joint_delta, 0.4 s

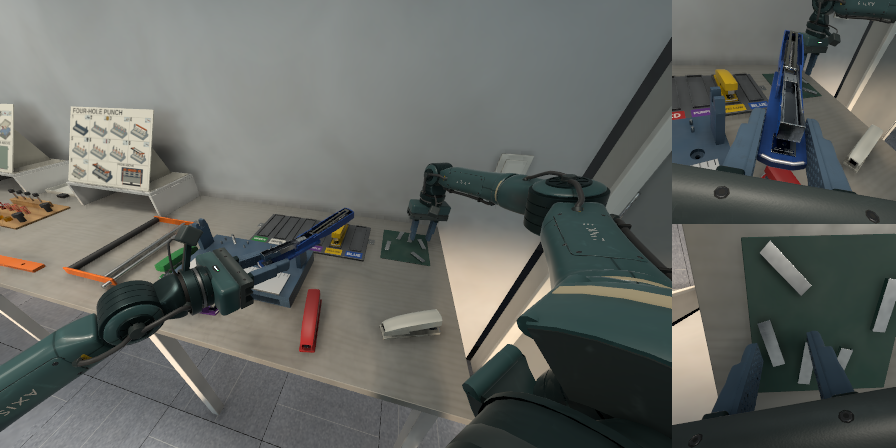R joints 92 65 -106 54 -77 80 19, 480 -571 904, -1 6 -100, 53 85 4, 40. L joints 60 31 -71 112 -110 23 -2, 440 -102 1047, 25 -95 -20, -97 -25 0, 34. Torso joints 394. Base. Camera 107 -44 1341, 72 -41 -55, -49 -87 0

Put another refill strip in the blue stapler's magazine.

R488505497500483471474500 L499500500500500497499486 B500500500
